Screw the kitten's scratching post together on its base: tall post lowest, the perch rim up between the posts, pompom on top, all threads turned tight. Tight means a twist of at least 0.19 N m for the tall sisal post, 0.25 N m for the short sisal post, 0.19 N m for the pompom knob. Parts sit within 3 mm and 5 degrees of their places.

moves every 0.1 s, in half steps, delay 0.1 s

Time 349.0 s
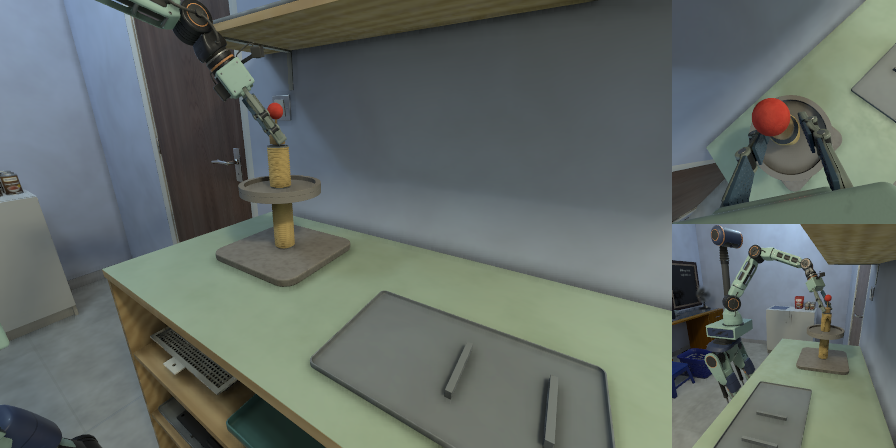C521 R462517453549582530552500415051e367439372

R502498497502424501500
R504496495502424501500
R503498500502424501500
R506498502500414503500e576524506
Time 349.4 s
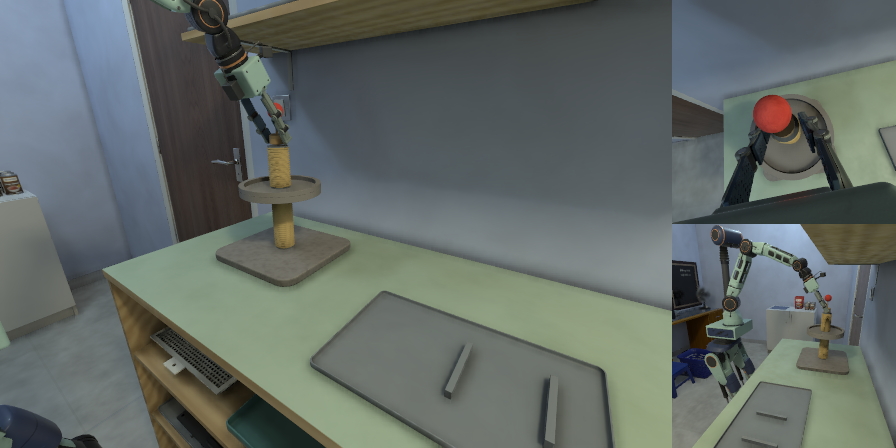C521 R462517452526582551590499456051e380437363

R507498501502404504500
R506500502503410502494
R506500499503434502500
R500500500502458501479
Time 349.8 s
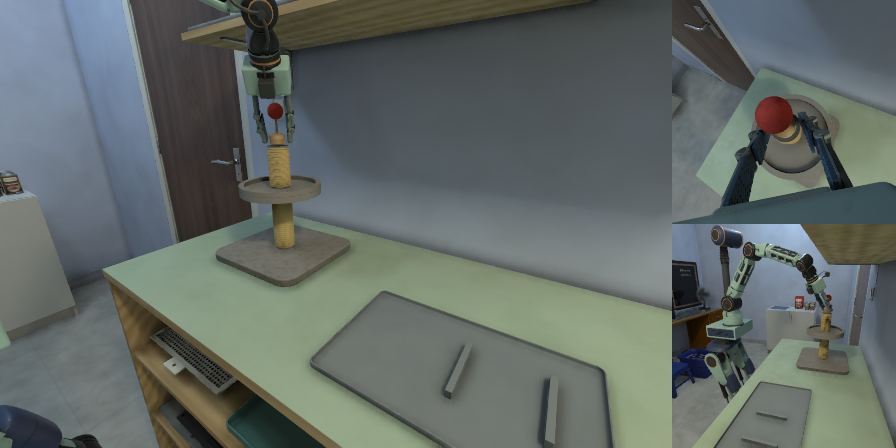C521 R464517452490582556598499518047e399446368

R500500500502476501500
R500502500502512501500
R496502502500562500500
R494502501498590499500
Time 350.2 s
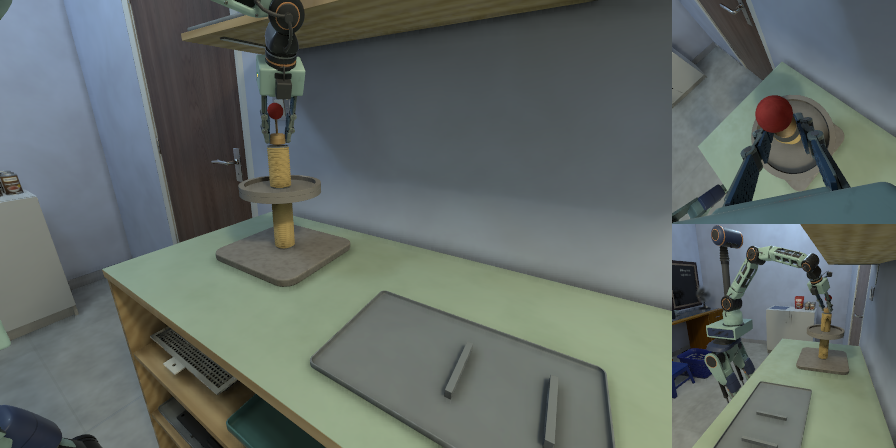C521 R464516452488582556598500521039e395444366

R494502501498592499500
R497504500497586500500
R497504500497580500500
R499504502498578499500e434496527
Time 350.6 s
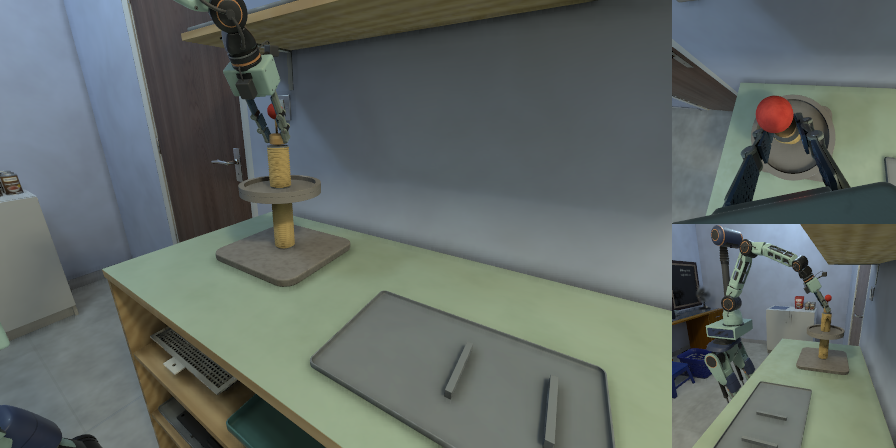C521 R462516453525582551590500456039e377437363

R499504502498576499500
R500504503498578499500
R502502501498580499500
R503502502498588499500
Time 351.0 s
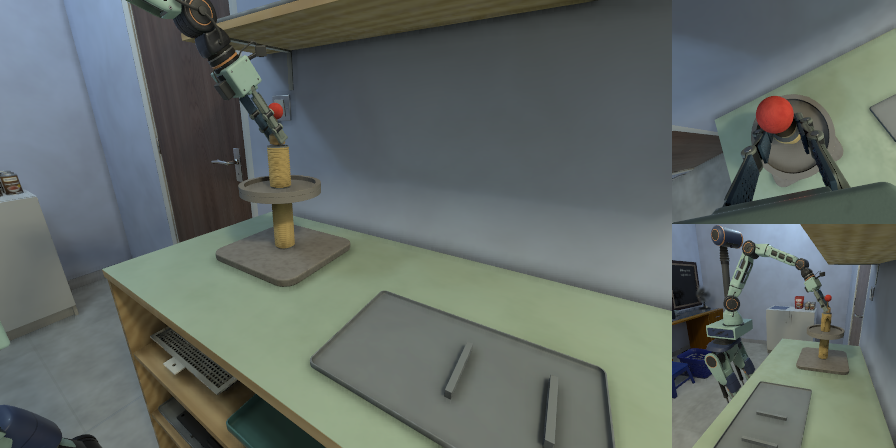C521 R461516453549582530552501414039e364440376

R504500501498598499500e455588630
R504500501498584496500
R504500498498548496500
R505500496498518499513
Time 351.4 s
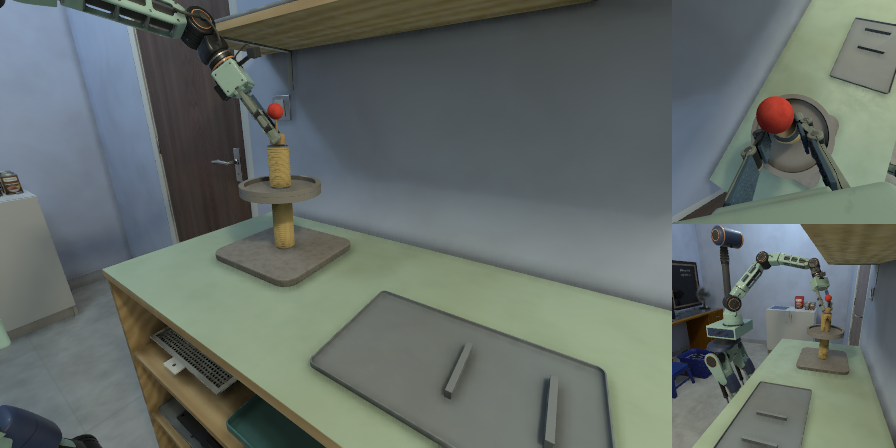C521 R461517455557582497494500400039e358455396

R504500495498508499500
R504500495498478499500
R501500496500428500500
R500500490500402503500
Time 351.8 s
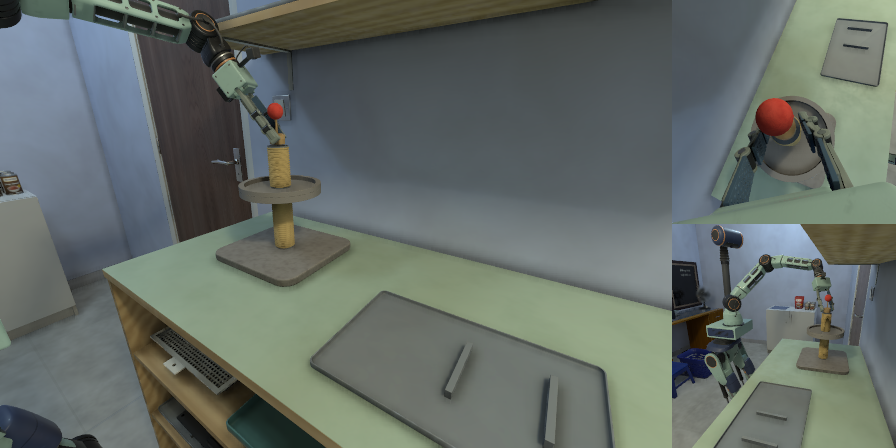C521 R462517455558582501503499400052e359449389

R500500490500404503500
R501502498502414501500
R500500500502420501500
R502496497500422503500
